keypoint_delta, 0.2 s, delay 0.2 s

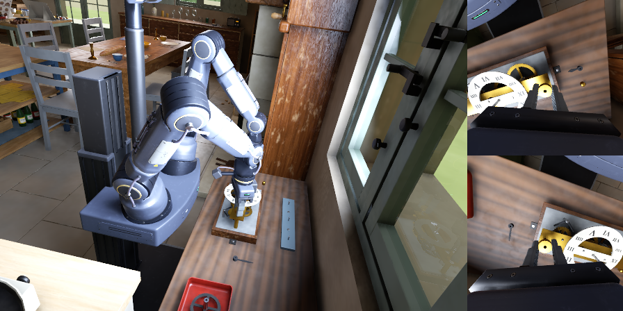R 91 633 740, 0 100 0, -21 0 98, 25. L 132 632 969, 0 100 0, 56 0 83, 25. Base. Camera 750, 6 50 87, 99 -12 0

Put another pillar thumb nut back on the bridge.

R500506500494501524505501475 L499506500486501478514501521 B500500500
